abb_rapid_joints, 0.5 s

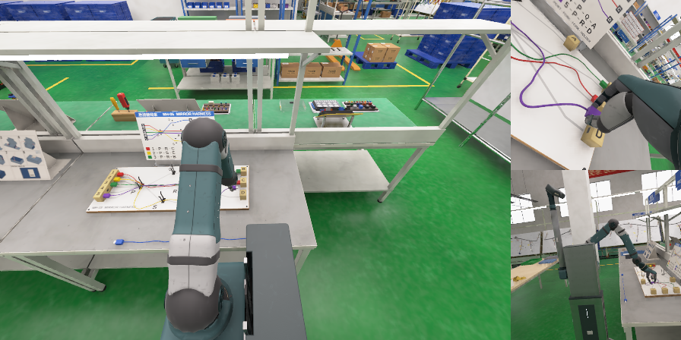R joints 93 47 111 -16 -3, 43 -554 918, -4 -1 -100, -1 -100 1, 7, tips 13 31 124, 15 61 125, 7 45 63. Torso joints 756. Base. Head -92 46. Camera -62 92 1709, -2 -70 -72, -100 3 0
MoveAbsJ [93.1,47.3,111.1,-15.9,-3.4], vmax, fine, tool0;
g_MoveTo 7.0;
Set_thumb [13.4,31.1,123.5];
Set_index [15.5,60.9,125.1];
Set_middle [6.6,45.2,63.1];
Set_torso [756.1];
Set_base [0.0,0.0,0.0];
Set_head [-91.7,45.7];

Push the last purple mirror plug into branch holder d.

MoveAbsJ [93.4,54.8,109.0,-21.3,-3.6], vmax, fine, tool0;
g_MoveTo 0.0;
Set_thumb [18.4,66.1,107.7];
Set_index [22.1,27.6,107.9];
Set_base [-0.1,0.0,0.0];
Set_head [-91.5,45.7];
